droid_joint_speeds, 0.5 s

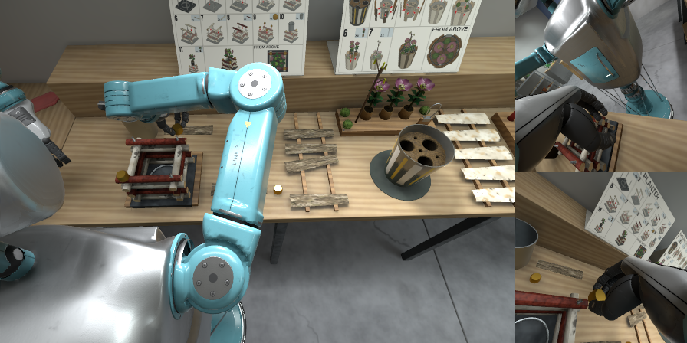R joints 114 19 -102 108 71 -97 118, 487 -80 203, 0 -1 -100, 86 -51 0, 19, tips 15 30 124, 24 62 125, 6 65 125. L joints 118 51 -106 103 140 -85 -85, 380 199 233, 0 1 -100, 68 73 1, 36, tips 15 -22 124, 24 -72 126, 6 -72 125. Torso joints 321. Base. Camera -15 -300 787, 51 -1 -86, -3 -100 -1

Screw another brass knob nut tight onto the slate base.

[-0.03, -0.07, -0.02, -0.05, -0.02, 0.01, 0.03, 0.95, 0.000, 0.000, 0.000, 0.000, 0.000, 0.000, 0.000, 0.000, 0.000, 0.00, 0.00, 0.00, 0.00, 0.00, 0.00, 0.00, 0.63, 0.000, 0.000, 0.000, 0.000, 0.000, 0.000, 0.000, 0.000, 0.000, -0.002, 0.000, 0.000, 0.000]
